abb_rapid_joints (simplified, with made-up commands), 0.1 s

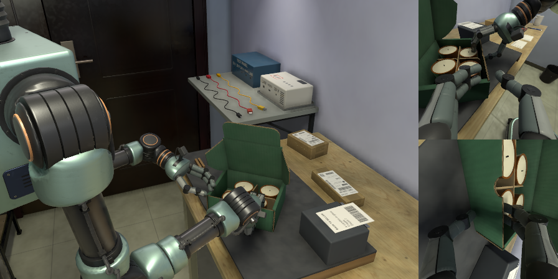R joints -2 -1 97 25 -56 -34, 554 -146 96, 63 37 -69, 62 29 73, 44, tips 0 -31 145, 12 30 147, -12 31 147. L joints 1 -6 90 63 -74 7, 484 -7 147, 28 -89 -35, -96 -29 0, 24, tips 0 21 146, 12 -20 147, -12 -20 146. Torso joints 920. Base. Camera -39 -684 772, 55 69 -47, 77 -64 -3
T_ROB_R: MoveAbsJ [-1.7,-1.1,97.5,25.4,-56.5,-33.9], v10, fine, tool0;
T_ROB_R: g_MoveTo 44.2;
T_ROB_R: Set_thumb [0.0,-30.8,145.3];
T_ROB_R: Set_index [11.5,30.2,147.1];
T_ROB_R: Set_middle [-11.5,30.9,147.1];
T_ROB_L: MoveAbsJ [0.6,-5.7,89.8,62.7,-74.1,6.5], v10, fine, tool0;
T_ROB_L: g_MoveTo 24.2;
T_ROB_L: Set_thumb [0.0,21.0,146.0];
T_ROB_L: Set_index [11.5,-20.0,146.8];
T_ROB_L: Set_middle [-11.5,-20.5,146.3];
Set_torso [920.5];
Set_base [0.0,0.0,0.0];

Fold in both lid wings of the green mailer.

T_ROB_R: MoveAbsJ [-1.4,-2.3,96.8,24.1,-56.9,-34.1], v60, fine, tool0;
T_ROB_R: g_MoveTo 41.9;
T_ROB_R: Set_thumb [0.0,-30.9,145.2];
T_ROB_R: Set_index [11.5,30.1,146.1];
T_ROB_R: Set_middle [-11.5,25.9,146.8];
T_ROB_L: MoveAbsJ [0.7,-5.7,89.3,62.6,-74.1,6.6], v30, fine, tool0;
T_ROB_L: g_MoveTo 24.9;
T_ROB_L: Set_index [11.5,-19.7,146.7];
T_ROB_L: Set_middle [-11.5,-22.1,146.7];
Set_base [-0.2,0.1,0.0];
